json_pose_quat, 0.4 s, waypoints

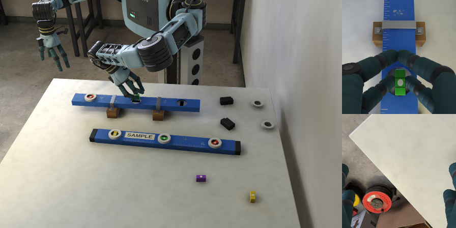R 422 -230 158, 0 0 -100, -6 100 0, 112, tips 19 -66 131, 19 66 131, -19 66 131, -19 -66 131. L 273 131 101, -39 48 -79, 77 63 0, 0, tips 18 5 131, 19 -9 131, -19 -11 131, -19 15 131. Base. Camera 990 1037 929, -55 -55 -63, -71 71 0
{"right": {"position": [0.422, -0.230, 0.158], "rotation": [0.002, -0.032, 0.999, -0.001], "gripper": 0.112, "thumb": [0.019, -0.066, 0.131], "index": [0.019, 0.066, 0.131], "middle": [-0.019, 0.066, 0.131], "ring": [-0.019, -0.066, 0.131]}, "left": {"position": [0.273, 0.131, 0.101], "rotation": [0.296, -0.405, -0.854, -0.138], "gripper": 0.000, "thumb": [0.018, 0.005, 0.131], "index": [0.019, -0.009, 0.131], "middle": [-0.019, -0.011, 0.131], "ring": [-0.019, 0.015, 0.131]}, "base": [0.000, 0.000, 0.000]}

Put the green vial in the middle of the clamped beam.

{"left": {"position": [0.272, 0.130, 0.089], "rotation": [0.296, -0.406, -0.854, -0.139], "thumb": [0.018, 0.002, 0.130], "index": [0.019, -0.005, 0.130], "middle": [-0.019, -0.004, 0.129], "ring": [-0.019, 0.007, 0.129]}}
